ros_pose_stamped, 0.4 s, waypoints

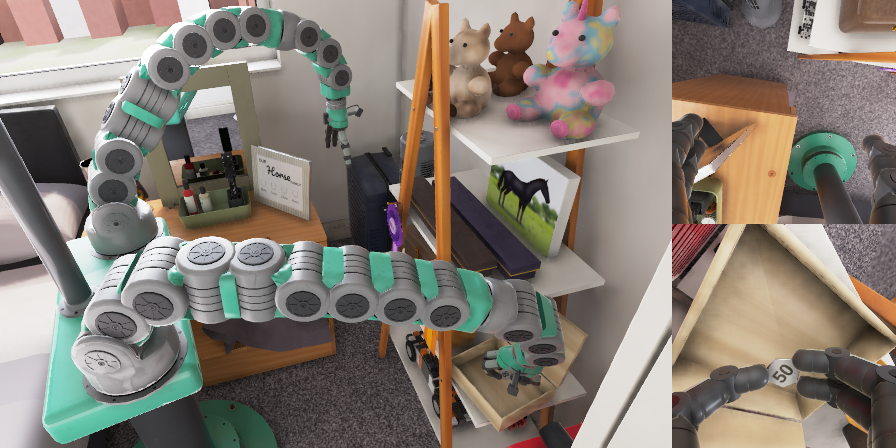R 795 -413 596, 10 32 -94, -67 72 18, 18, tips 0 -20 130, 12 14 130, -12 17 131. L 695 282 914, 0 0 -100, -7 -100 0, 126, tips 0 75 145, 12 -74 147, -12 -74 147. Camera 216 -858 1519, 30 76 -58, 91 -41 -6
right_pose: {position: {x: 0.7949, y: -0.4130, z: 0.5955}, orientation: {x: -0.350, y: 0.921, z: 0.136, w: 0.105}}
right_gripper: {position: 0.0179}
right_thumb: {thumb_x: 0.0000, thumb_y: -0.0196, thumb_z: 0.1300}
right_index: {index_x: 0.0115, index_y: 0.0141, index_z: 0.1305}
right_middle: {middle_x: -0.0115, middle_y: 0.0167, middle_z: 0.1312}
left_pose: {position: {x: 0.6945, y: 0.2817, z: 0.9140}, orientation: {x: 0.999, y: -0.034, z: 0.000, w: 0.000}}
left_gripper: {position: 0.1261}
left_thumb: {thumb_x: 0.0000, thumb_y: 0.0751, thumb_z: 0.1454}
left_index: {index_x: 0.0115, index_y: -0.0741, index_z: 0.1465}
left_middle: {middle_x: -0.0115, middle_y: -0.0741, middle_z: 0.1465}

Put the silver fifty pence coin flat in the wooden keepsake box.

right_pose: {position: {x: 0.7993, y: -0.3985, z: 0.5553}, orientation: {x: -0.361, y: 0.918, z: 0.133, w: 0.099}}
right_gripper: {position: 0.0027}
right_thumb: {thumb_x: 0.0000, thumb_y: -0.0161, thumb_z: 0.1282}
right_index: {index_x: 0.0115, index_y: 0.0123, index_z: 0.1296}
right_middle: {middle_x: -0.0115, middle_y: 0.0115, middle_z: 0.1289}
left_pose: {position: {x: 0.6944, y: 0.2818, z: 0.9141}, orientation: {x: 0.999, y: -0.034, z: -0.001, w: 0.000}}
